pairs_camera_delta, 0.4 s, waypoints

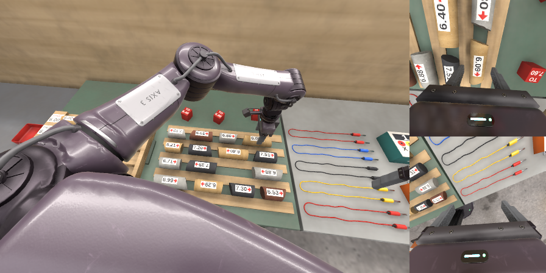R 486 141 379, 0 54 84, 90 37 -24, 110. L 238 -6 694, 0 54 84, 12 -83 54, 63. Base. Head 26 57. Camera 653, 0 -54 -84

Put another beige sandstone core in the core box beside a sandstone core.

R: position x=+0 y=+0 z=+0 | L: position x=+0 y=+23 z=+35 rotation rx=+0.0 ry=+0.0 rz=+0.1 | base forward=+0 left=+0 turn_left=+0.0
